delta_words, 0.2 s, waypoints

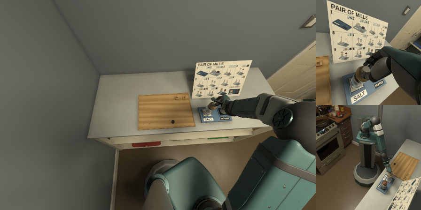R 387 703 388, -21 95 21, 70 -1 72, 19, tips 15 29 124, 24 62 125, 6 63 126. Base. Head 62 62. Camera 885, 0 88 47, 100 0 0

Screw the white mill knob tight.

R right 1 near 1 tipaway 5 cw 8 tipleft 5 close 15t501504499i499498500m500497499 B500500500
